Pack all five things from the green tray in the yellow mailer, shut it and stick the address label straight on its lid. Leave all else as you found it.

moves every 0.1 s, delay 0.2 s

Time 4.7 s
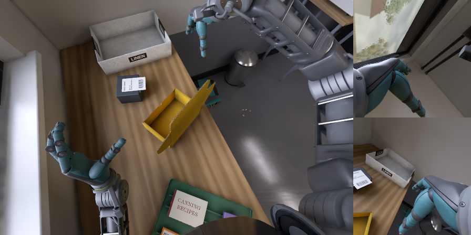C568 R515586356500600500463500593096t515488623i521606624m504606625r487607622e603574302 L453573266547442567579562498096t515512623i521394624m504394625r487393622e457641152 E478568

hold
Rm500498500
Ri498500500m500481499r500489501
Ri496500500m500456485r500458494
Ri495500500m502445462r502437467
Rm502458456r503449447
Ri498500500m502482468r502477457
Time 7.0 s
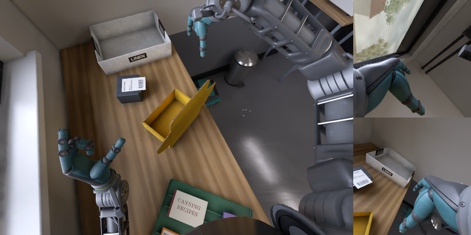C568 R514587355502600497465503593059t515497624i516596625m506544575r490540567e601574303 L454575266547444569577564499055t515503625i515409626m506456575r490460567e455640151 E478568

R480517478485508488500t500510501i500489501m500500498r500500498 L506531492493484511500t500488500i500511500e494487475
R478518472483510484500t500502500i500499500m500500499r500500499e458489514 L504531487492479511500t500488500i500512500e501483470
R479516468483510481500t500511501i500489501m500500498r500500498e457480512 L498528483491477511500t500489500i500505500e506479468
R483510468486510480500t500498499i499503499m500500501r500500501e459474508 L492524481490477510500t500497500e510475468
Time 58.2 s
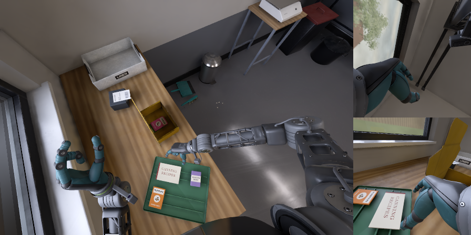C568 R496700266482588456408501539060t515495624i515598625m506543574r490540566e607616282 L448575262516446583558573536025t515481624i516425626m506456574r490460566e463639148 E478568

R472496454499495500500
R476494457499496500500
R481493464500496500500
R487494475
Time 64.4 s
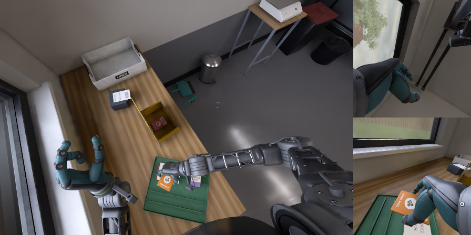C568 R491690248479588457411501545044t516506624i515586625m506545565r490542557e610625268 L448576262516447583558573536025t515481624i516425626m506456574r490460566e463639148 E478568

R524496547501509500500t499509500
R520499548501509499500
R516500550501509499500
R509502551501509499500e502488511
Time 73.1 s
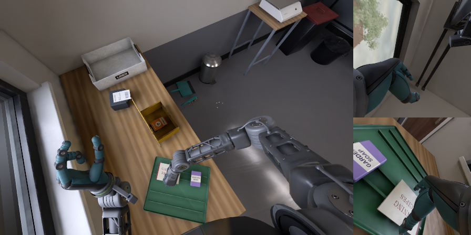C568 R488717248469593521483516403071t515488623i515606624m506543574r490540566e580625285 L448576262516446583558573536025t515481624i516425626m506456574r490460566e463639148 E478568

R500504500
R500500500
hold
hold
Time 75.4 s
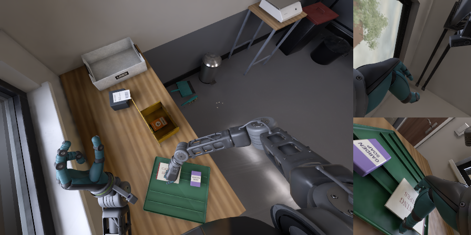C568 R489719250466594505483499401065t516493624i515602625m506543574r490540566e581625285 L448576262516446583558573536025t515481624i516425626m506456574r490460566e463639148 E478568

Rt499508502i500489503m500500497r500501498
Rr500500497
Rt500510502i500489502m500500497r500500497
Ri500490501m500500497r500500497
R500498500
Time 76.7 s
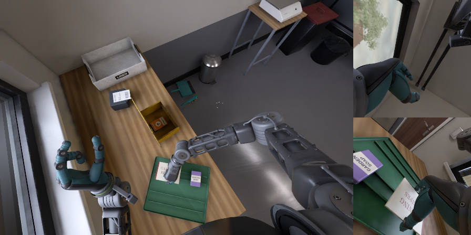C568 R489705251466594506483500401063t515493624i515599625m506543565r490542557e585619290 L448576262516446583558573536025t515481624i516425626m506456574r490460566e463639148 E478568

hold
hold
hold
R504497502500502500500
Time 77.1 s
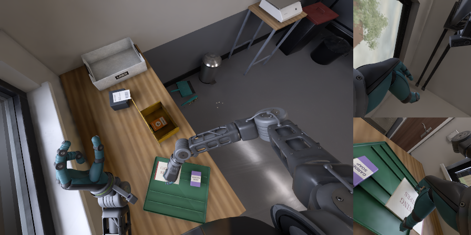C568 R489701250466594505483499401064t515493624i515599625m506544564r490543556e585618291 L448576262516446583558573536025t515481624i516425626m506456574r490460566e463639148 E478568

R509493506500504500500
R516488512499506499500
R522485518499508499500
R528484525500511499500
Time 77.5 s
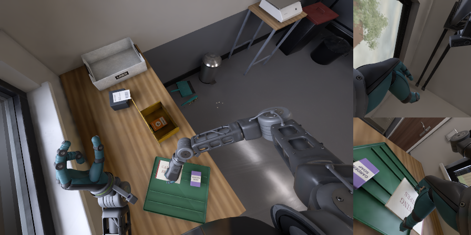C568 R493698253467594507478499402064t515493624i515599625m506544564r490543556e590615291 L448576262516446583558573536025t515481624i516425626m506456574r490460566e463639148 E478568

R531484532500513499500
R528486538499513499500
R522489543499513499500
R513492546499513499500
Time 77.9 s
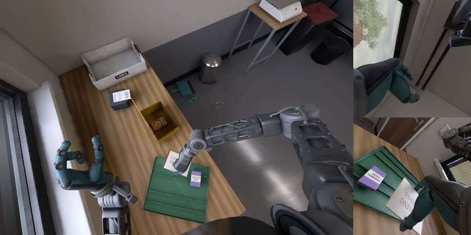C568 R505692266470595511461499408064t515493624i515599625m506544564r490543556e606607290 L448576262516447583558573536025t515481624i516425626m506456574r490460566e463639148 E478568

R505494549500514499500e507488502
R496495550500514499500e497492506
R487496549500513499500e489498508
R479498546500512499500e482503510
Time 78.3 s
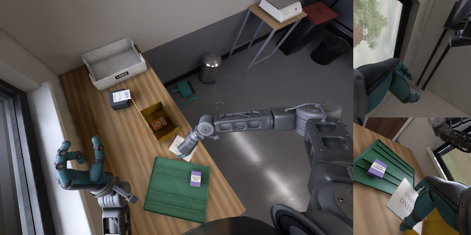C568 R508689284474595516445499416064t515493624i515599625m506544564r490543556e610603290 L448576262516447583558573536025t515481624i516425626m506456574r490460566e463639148 E478568

R473499544500512499500e476505512
R468498542500512499500
R465499539500511499500
R462499537500510499500
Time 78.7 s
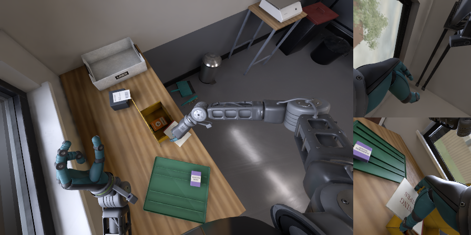C568 R497689306479596520430499429064t515493624i515599625m506544564r490543556e600604295 L448576262516446583558573536025t515481624i516425626m506456574r490460566e463639148 E478568

R461501535500509499500
R463504532500509500500e460505508
R467509527500508500500
R474516521501505500500
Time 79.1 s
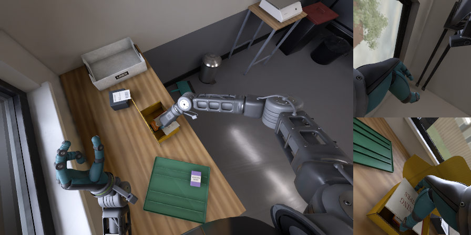C568 R481689321483596521421499439064t515493624i515599625m506544564r490543556e583607299 L448576262516446583558573536025t515481624i516425626m506456574r490460566e463639148 E478568

R480523516501503500500
R488531511
R492535508500501500500
R495535505
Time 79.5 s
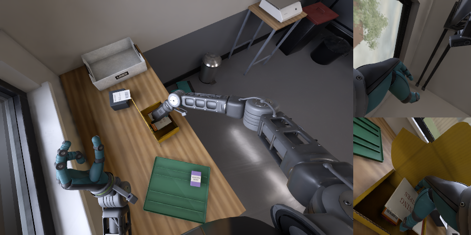C568 R472698328485596522417500444064t515493624i515599625m506544564r490543556e569613297 L448576262516446583558573536025t515481624i516425626m506456574r490460566e463639148 E478568

R496532504
R498526502
R499519501
R499512501
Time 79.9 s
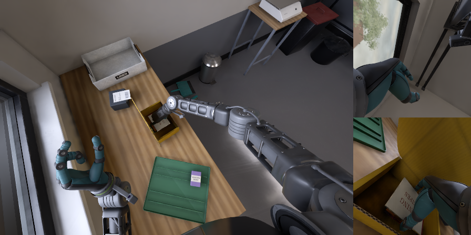C568 R470712330485596522417499444064t515493624i515599625m506544564r490543556e558619291 L448576262516446583558573536025t515481624i516425626m506456574r490460566e463639148 E478568

R499507501t500507502i500493502
R500503500t500502501i500498501
Rt500499500i500501500
Rt500498499i500503499
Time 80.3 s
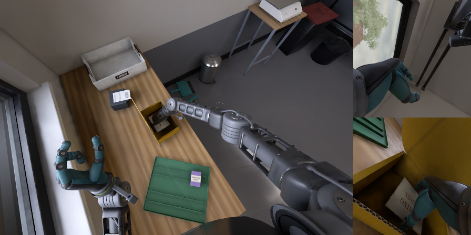C568 R470715330484596522417499444065t515492624i515600625m506544564r490543556e554620289 L448576262516446583558573536025t515481624i516425626m506456574r490460566e463639148 E478568

Rt500496499i500504499
Rt500496499i501506498m500499505r500499504
Rt500497499m500500506r500499505
Ri500502500m500500506r500499505
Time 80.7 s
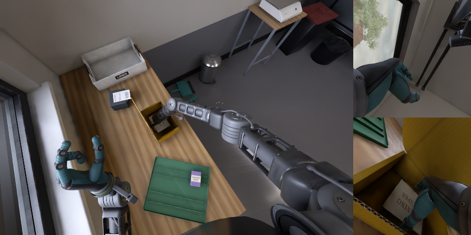C568 R470716330485596522417500444071t515488623i515605624m506544565r490542557e554621289 L448576262516446583558573536025t515481624i516425626m506456574r490460566e463639148 E478568

Rt500501500m500500506r500499505
Ri500499501r500499505
Rm500500503
hold
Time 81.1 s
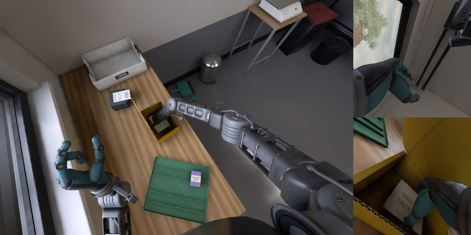C568 R470716330485596522417500444073t515487623i515607623m506543573r490541564e554621289 L448576262516446583558573536025t515481624i516425626m506456574r490460566e463639148 E478568

Ri500499500
R500496500
R500491500
R502483499e518491511
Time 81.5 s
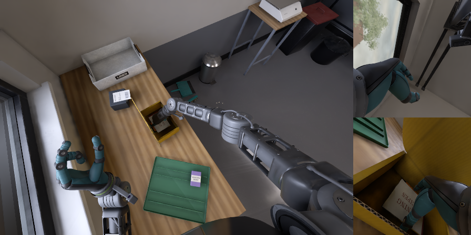C568 R470715330485596522417500444070t515488623i516603625m506544574r490541566e555620289 L448576262516446583558573536025t515481624i516425626m506456574r490460566e463639148 E478568

R504475496
R509467493499501500500
R514464487497502499500
R521466481494504499500
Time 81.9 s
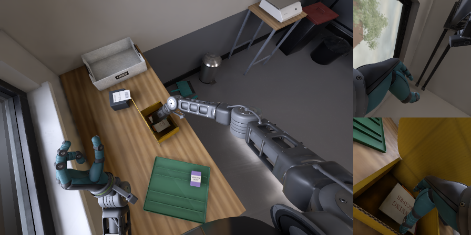C568 R472705328485596522417500445070t515488623i516601625m506544574r490541566e566616295 L448576262516447583558573536025t515481624i516425626m506456574r490460566e463639148 E478568

R526471476492507498500e543480509
R532478471489509498500e543482504
R535483468487511497500t500508501i500496500
R537490464485512497500
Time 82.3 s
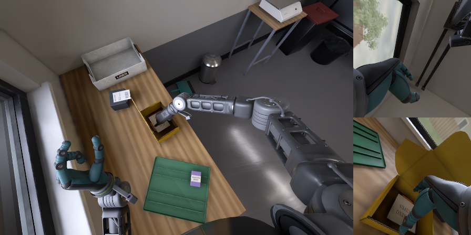C568 R483692319489598514412497453070t515488623i516601625m506544574r490541566e584607298 L448576262516447583558573536025t515481624i516425626m506456574r490460566e463639148 E478568

R536494462485512497500t500507502
R535498461485512497500
R534500460485512497500e533491488
R533504458486512497500t500500499
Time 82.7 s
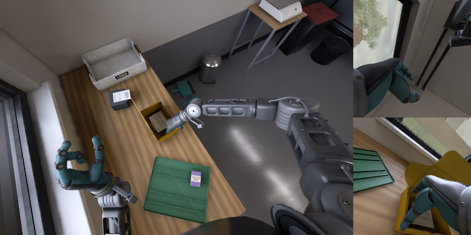C568 R498689302494600494405493471057t515496625i516593627m506544574r490541566e601604294 L448576262516447583558573536025t515481624i516425626m506456574r490460566e462639148 E478568

R532507458486511497500t500498500i500506499
R531510457486511497500t500503501i499500500m500500498r500500498
R529510457486512497500t500503499i499503498m500500501r500499500
R530511457486512497500t500501499m500500501r500500501
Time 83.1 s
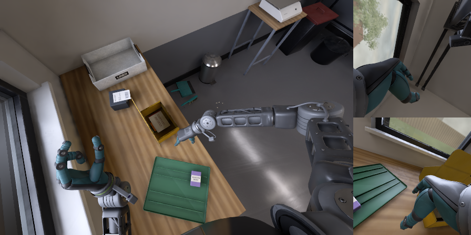C568 R512692284496597475401493489059t515496625i516595627m506544573r490541565e614601288 L448576262516447583558573536025t515481624i516425626m506456574r490460566e462639148 E478568

R530510458486511497500t500499499e520495485
R528508463488510497500t499501499i500504498
R524506470490509497500t500502500i500504498
R517504478492506498500t500501500i500506498
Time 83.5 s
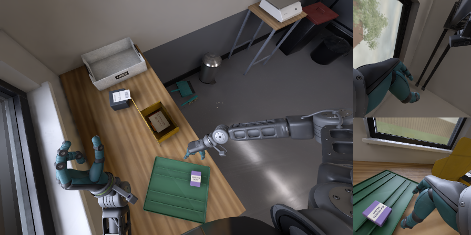C568 R525696266495590457400497507055t515498625i515593627m506544574r490540566e623599281 L448576262516446583558573536025t515481624i516425626m506456574r490460566e463640148 E478568

R511502486495504499500t500504501i500503500m500500499r500500499
R505501494t500501500i500505498m501500500
R502500498499500500500i500503499m500499500
Ri500500499m500500501
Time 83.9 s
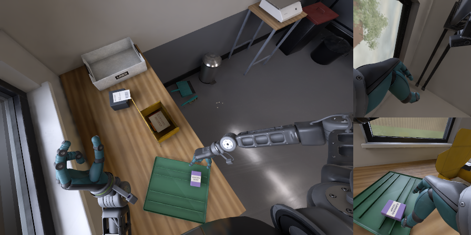C568 R530697259493587451401500514053t515502625i515595627m506544574r490541566e627598278 L448576262516446583558573536025t515481624i516425626m506456574r490460566e463639148 E478568

R500500500i500497500r500500501
R500501499
R499503496t500503500i500499500m500500499
R499506492t500508501i500495501m500500497r500500498
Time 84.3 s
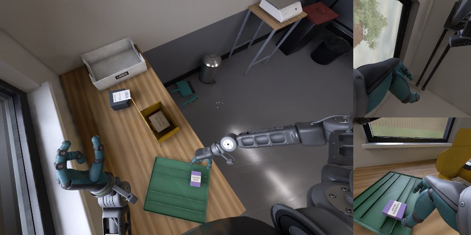C568 R530697259493586450401500513053t515501624i515594626m506544575r490540566e626598278 L448576262516446583558573536025t515481624i516425626m506456574r490460566e463639148 E478568

R498512486t500501500i500499500m500500499r500500499
R497517481t500497500m500500501
R495521476i500502499r500500501
R496524474
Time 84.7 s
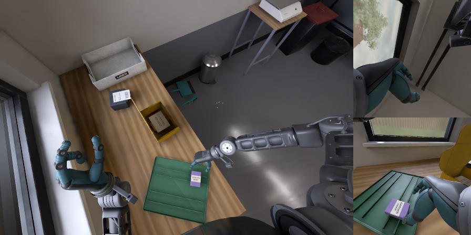C568 R529701253493586450401500513049t515503625i515592626m506544573r490540565e625602277 L448576262516446583558573536025t515481624i516425626m506456574r490460566e463639148 E478568

R496524477
R498523483
R499519491
R500516496
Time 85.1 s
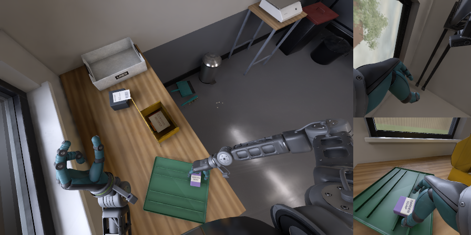C568 R528711244493586450401500513053t515501625i515593625m506544574r490540566e620609276 L448576262516446583558573536025t515481624i516425626m506456574r490460566e463639148 E478568

R500511499
R500507500
R500503500
hold
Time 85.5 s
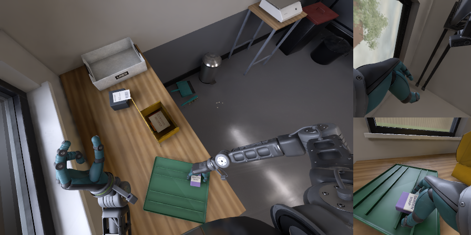C568 R528716243493586450401500513053t515501625i515593625m506544574r490540566e619613274 L448576262516446583558573536025t515481624i516425626m506456574r490460566e463639148 E478568

hold
Rt500503500i500495500
hold
Rt500503500i500495500
Rt500503500i500495500
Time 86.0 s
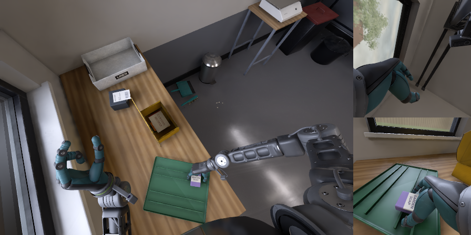C568 R528717243493586450401500513050t515502625i515591625m506544574r490540566e619613274 L448576262516446583558573536025t515481624i516425626m506456574r490460566e463639148 E478568

Rt500503500i500495500
Rt500503500i500495500
Rt500503500i500495500
Rt500503500i500495500
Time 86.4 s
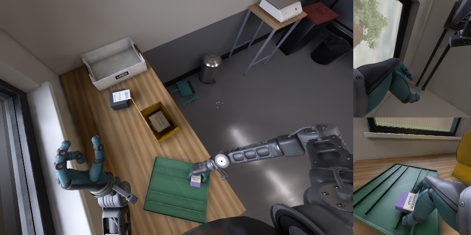C568 R528717243493586450401500513043t515506625i515584625m506544574r490540566e619613274 L448576262516446583558573536025t515481624i516425626m506456574r490460566e463639148 E478568

Rt500503500i500495500
Rt500503500i500495500
Rt500503500i500495500
Rt500503500i500495500
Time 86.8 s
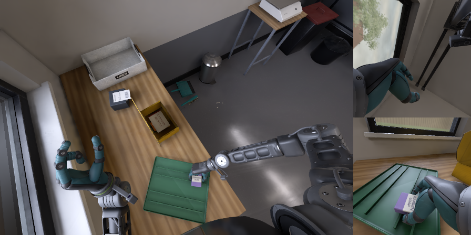C568 R528717243493586450401500513037t515509625i515579625m506544574r490540566e619613274 L448576262516446583558573536025t515481624i516425626m506456574r490460566e463639148 E478568

Rt500501500i500498500
Rt500506499i500494499m500500498r500500499
Rt501509499i501491498m500500497r500500497
R500498500i501491499m500500497
R500493500t501511500i501490499m500500497r500500497e499493507
R500484500m500500497r500500497e501487511
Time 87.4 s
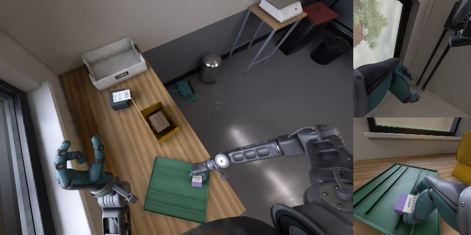C568 R528716242493586450401500513035t515510624i515576625m506544572r490541564e619613274 L448576262516446583558573536025t515481624i516425626m506456574r490460566e463639148 E478568

R500476501m500500497
R500471501m500500497r500500497
R500468500
R499473500t500510499m500500497r500501497
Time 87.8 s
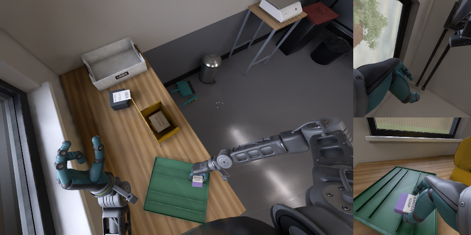C568 R528708243493587450401500513034t515511625i515576625m506544568r490541560e621606278 L448576262516447583558573536025t515481624i516425626m506456574r490460566e463639148 E478568

R500482500
R499491500m500500497r500501498
hold
Rm500501498r500501498
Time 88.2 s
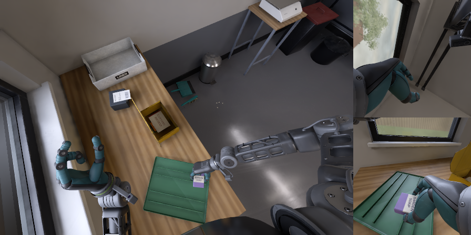C568 R528699243493587450401500513034t515511624i515576625m506544565r490542557e624602277 L448576262516446583558573536025t515481624i516425626m506456574r490460566e463639148 E478568

hold
hold
R497497504500502500500
R493494509500505500500
R487490517500508500500
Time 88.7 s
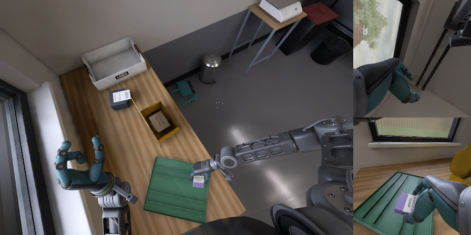C568 R527699243493586450401500514035t515511624i515576625m506545563r490543555e624602277 L448576262516446583558573536025t515481624i516425626m506456574r490460566e463639148 E478568

R483488524500510500500
R479486533500513500500
R477486540500514500500
R476488545500514500500
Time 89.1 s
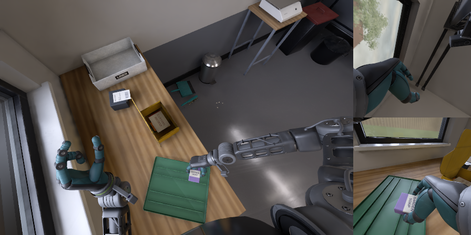C568 R521695251487586451403500526035t515511624i515576625m506545563r490543555e625602276 L448576262516446583558573536025t515481624i516425626m506456574r490460566e463639148 E478568

R477491548501514500500
R478494548501514500500
R478496548500513500500
R477498548500512500500
